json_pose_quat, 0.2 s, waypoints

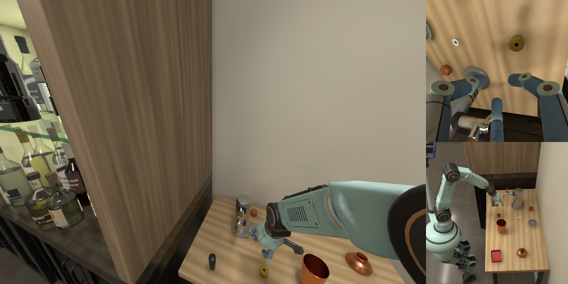R 454 -3 156, 35 0 -94, -40 90 -15, 39, tips 0 -27 147, 23 14 147, -24 14 146. Camera 66 207 727, 94 -3 -34, -3 -100 0
{"arm": {"position": [0.454, -0.003, 0.156], "rotation": [0.171, -0.215, 0.961, -0.041], "gripper": 0.039, "thumb": [0.000, -0.027, 0.147], "index": [0.023, 0.014, 0.147], "middle": [-0.024, 0.014, 0.146]}}

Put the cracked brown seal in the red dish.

{"arm": {"position": [0.477, 0.012, 0.205], "rotation": [0.211, -0.225, 0.950, -0.044], "gripper": 0.034, "thumb": [0.000, -0.025, 0.146], "index": [0.021, 0.012, 0.146], "middle": [-0.021, 0.013, 0.146]}}
